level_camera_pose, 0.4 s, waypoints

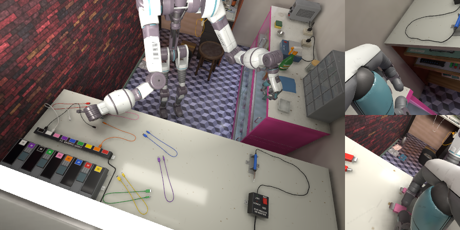R -444 1100 632, -11 99 1, 22 1 98, 1, tips 25 42 133, 27 74 135, 9 55 87. L 676 900 690, 1 100 0, -55 1 84, 2, tips 24 -42 133, 27 -75 135, 9 -54 93. Base. Camera 1102, 4 86 50, 100 -5 0
R389775408489599501522501598001t500500500i500500500m500500500 L669725422501600500445501584002t500500500i500500500m500500500 B500500500

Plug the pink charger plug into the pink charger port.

R389768408489599501522502598000t500505499i500495499 L669725423501600500445501584003i499500499m500500501
